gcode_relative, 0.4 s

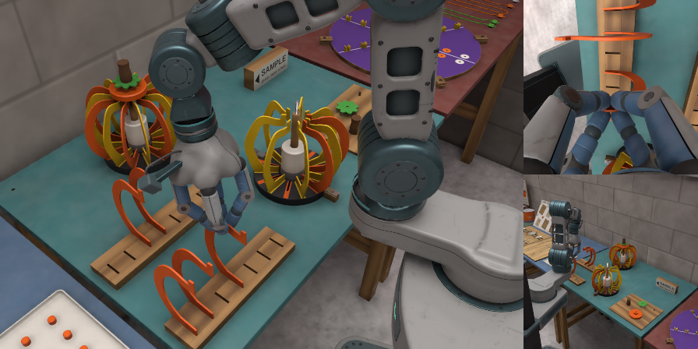R 463 67 165, -19 7 -98, 39 -91 -15, 8, tips 0 -13 158, 13 0 158, 0 14 158, -14 0 158. Base. Camera 249 542 748, 22 -70 -69, -95 -30 1

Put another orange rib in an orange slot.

G91 G1 X-0.2 Y-0.3 Z11.6 A-0.2 B-0.3 C0.0 S0.0
M100 (thumb) 0.0 7.8 -4.9
M100 (index) -12.7 0.0 -7.7
M100 (middle) 0.0 -12.1 -7.3
M100 (ring) 12.3 0.0 -7.6
